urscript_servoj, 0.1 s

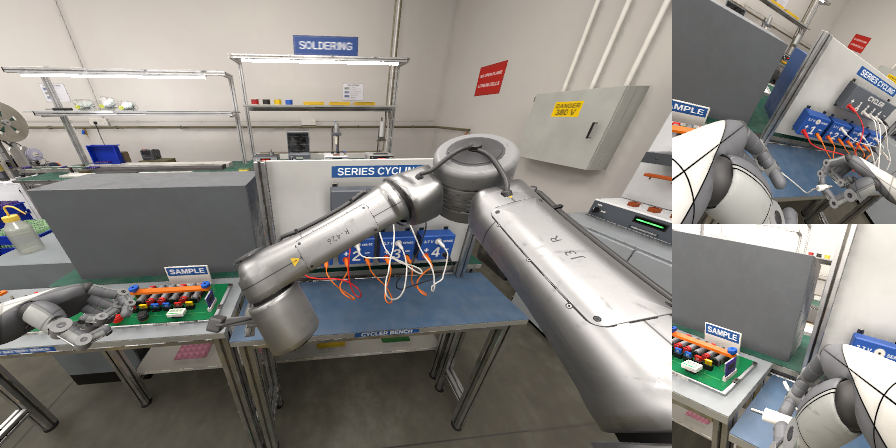R joints 109 28 -91 116 -136 67 -47, 513 157 929, 16 43 -89, 98 6 20, 0, tips 18 41 121, 19 62 123, 7 48 68, -11 47 60. L joints 3 54 29 111 -73 81 -144, 441 339 1022, -11 -88 -47, -99 8 9, 11, tips 17 -31 122, 18 -70 123, 7 -47 80, -11 -43 71. Torso joints 610. Base. Camera 146 -5 1340, 90 -7 -44, -8 -100 0
servoj([1.9041, 0.4806, -1.5945, 2.0181, -2.3720, 1.1649, -0.8270]) # right
rq_move(255) # right
set_thumb([0.018, 0.041, 0.121]) # right
set_index([0.019, 0.062, 0.123]) # right
set_middle([0.007, 0.048, 0.068]) # right
set_ring([-0.011, 0.047, 0.060]) # right
servoj([0.0521, 0.9345, 0.5139, 1.9310, -1.2668, 1.4168, -2.5115]) # left
rq_move(228) # left
set_thumb([0.017, -0.031, 0.122]) # left
set_index([0.018, -0.070, 0.123]) # left
set_middle([0.007, -0.047, 0.080]) # left
set_ring([-0.011, -0.043, 0.071]) # left
set_torso([0.610])
set_base([0.000, 0.000, 0.0000])

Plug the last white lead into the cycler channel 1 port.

servoj([1.9820, 0.5168, -1.5199, 2.0666, -2.2168, 1.2803, -0.7776]) # right
rq_move(254) # right
set_thumb([0.021, 0.070, 0.106]) # right
set_index([0.025, 0.034, 0.104]) # right
rq_move(229) # left
set_thumb([0.016, -0.032, 0.122]) # left
set_middle([0.007, -0.047, 0.081]) # left
